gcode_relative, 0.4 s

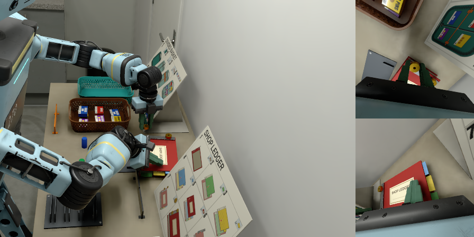R 535 104 49, 72 31 -62, -2 -89 -46, 0. L 487 310 71, 0 -1 -100, 92 39 0, 24. Base. Camera 417 -1147 965, 11 86 -50, 99 -7 11

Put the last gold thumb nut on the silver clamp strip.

T2 G91 G1 X7.7 Y-17.2 Z-4.1 A0.0 B0.0 C0.0 S0.0
